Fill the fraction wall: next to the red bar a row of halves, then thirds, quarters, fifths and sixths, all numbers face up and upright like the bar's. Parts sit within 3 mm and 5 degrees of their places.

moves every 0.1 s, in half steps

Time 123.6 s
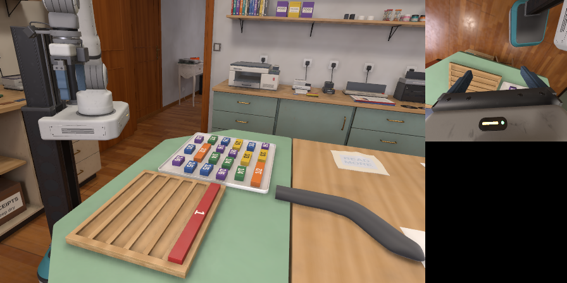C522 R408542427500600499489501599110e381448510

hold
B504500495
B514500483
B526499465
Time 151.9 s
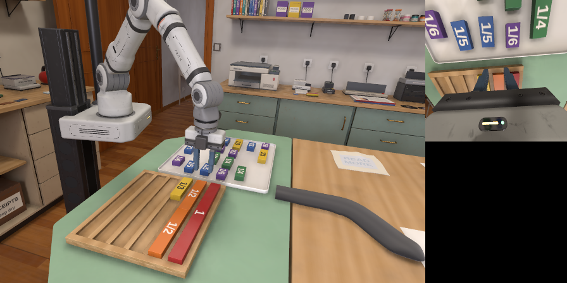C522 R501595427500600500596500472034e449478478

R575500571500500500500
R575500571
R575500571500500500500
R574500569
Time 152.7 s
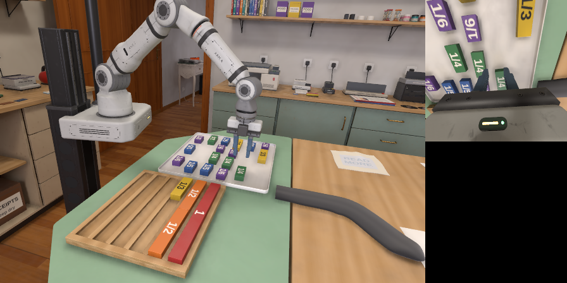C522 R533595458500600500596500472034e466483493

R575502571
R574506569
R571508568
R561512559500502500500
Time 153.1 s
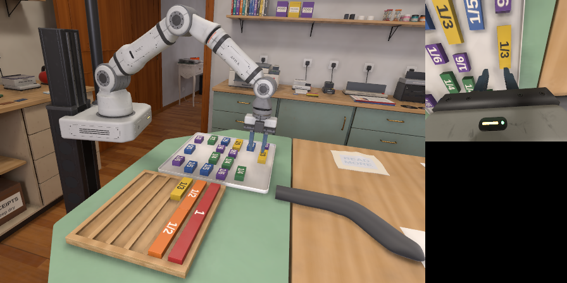C522 R549596473500600500596500472034e475490501

R546514544
R528516525
R511516511
R503510503
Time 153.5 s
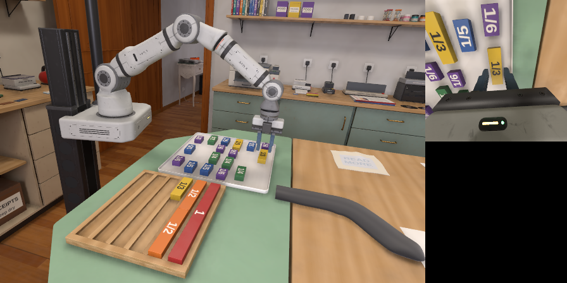C522 R556599479500600500596500471034e479495504

R500504500
hold
hold
hold
R498512501500498500510
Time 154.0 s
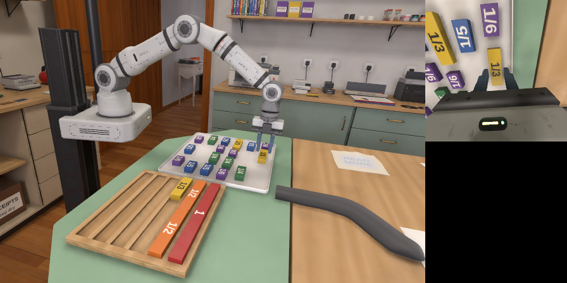C522 R556600479500600500596500471034e479495504

R498524501
R498526501
R500518500
R500508500
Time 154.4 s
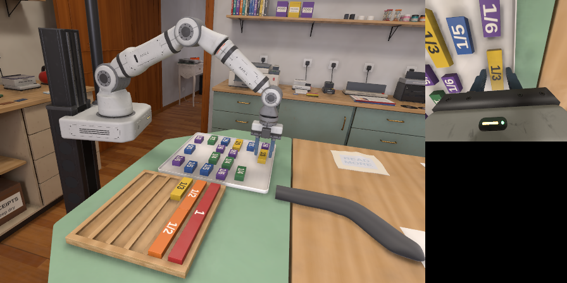C522 R556605479500600500596500472044e481497503

hold
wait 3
R500500500500500500479
hold
hold
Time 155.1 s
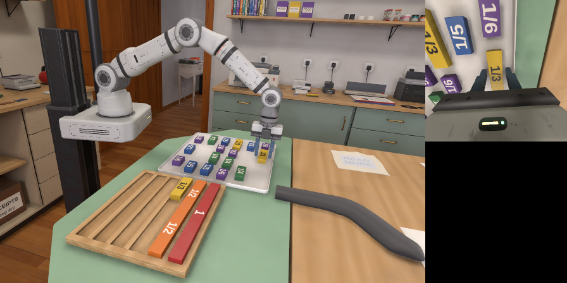C522 R556605479500600500596500472042e481498503

hold
hold
hold
R500486500
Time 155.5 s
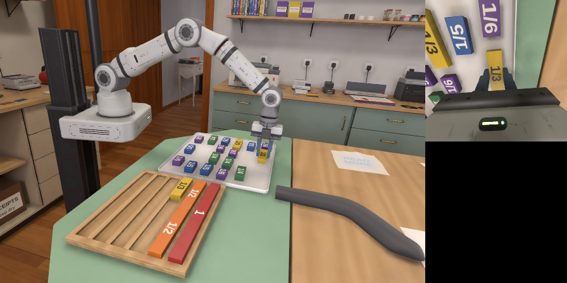C522 R556605479500600500596500472029e481498503

R500462500
R489450489500500500490
R473458472
R454472448
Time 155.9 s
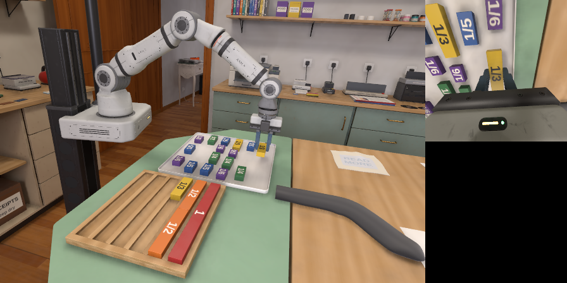C522 R552596475500600500596500472029e477492503

R440480428
R429486417
R425494414
R425498414
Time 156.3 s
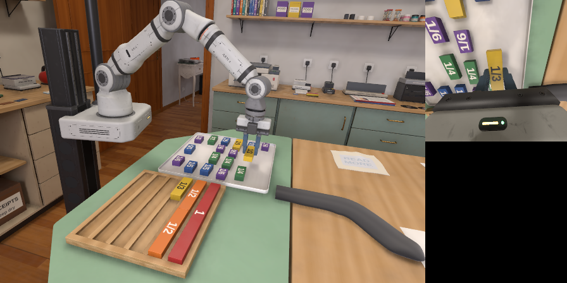C522 R538594457500600500596500472029e469486494

R425498414
R425498414
R425500414
R425500414
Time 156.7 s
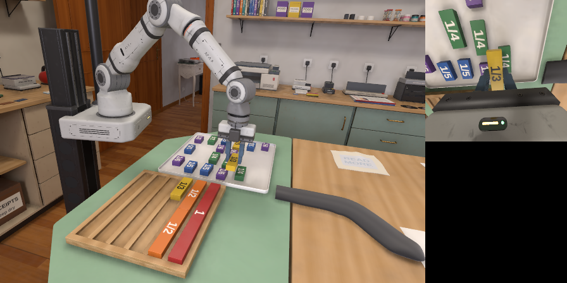C522 R522594439500600500596500472029e461483485

R425498414
R425498414
R427500413500502500500
R427500413
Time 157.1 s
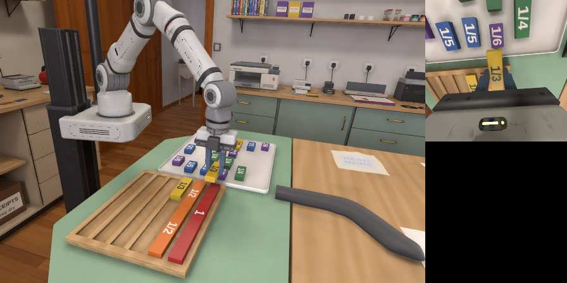C522 R506594420500600500596500471029e453483476

R425500414500500500500
R425500414
R425500414
R427502413
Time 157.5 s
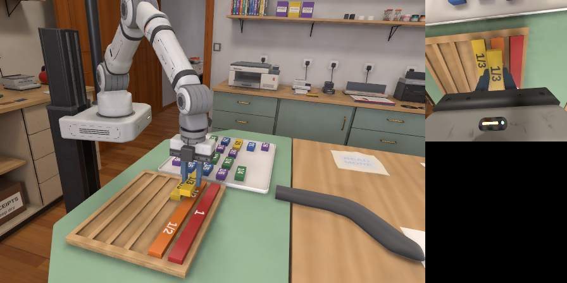C522 R490594402500600500596500471029e445485466

R429504417
R440506428
R454508446
R472508468
